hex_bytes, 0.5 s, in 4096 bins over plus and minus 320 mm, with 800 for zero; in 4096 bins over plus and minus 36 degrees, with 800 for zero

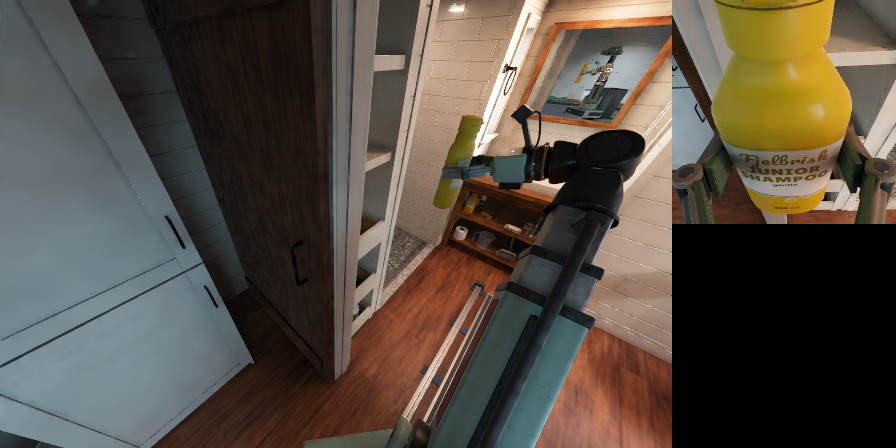R 276 212 498, -68 33 66, 70 0 72, 74. Base. Head -6 37. Camera 734, 0 60 80, 100 0 0

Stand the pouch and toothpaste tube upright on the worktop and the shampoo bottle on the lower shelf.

85A896904800800800541800800800800800
